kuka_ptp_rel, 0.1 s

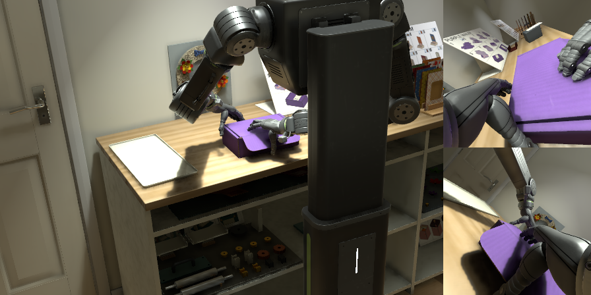R joints -1 24 -59 105 -51 -37 72, 384 17 892, 48 22 -85, 77 36 53, 81, tips 15 -20 99, 18 99 99, 3 100 100, -10 98 97, -24 95 81. L joints 36 19 -44 65 74 -61 -45, 529 63 896, -17 -14 -98, -44 90 -5, 81, tips 12 19 99, 17 -97 99, 3 -98 101, -11 -98 97, -24 -95 81. Torso joints 882. Base. Camera -1139 696 1597, 87 -30 -40, -36 -93 -7

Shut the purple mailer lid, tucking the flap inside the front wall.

R: PTP_REL {A1 -0.17, A2 -0.07, A3 0.16, A4 -0.12, A5 -0.72, A6 0.30, A7 0.49}
R: SET_middle({middle_x 0.9, middle_y -1.1, middle_z -0.1})
L: GRIP(80.2)
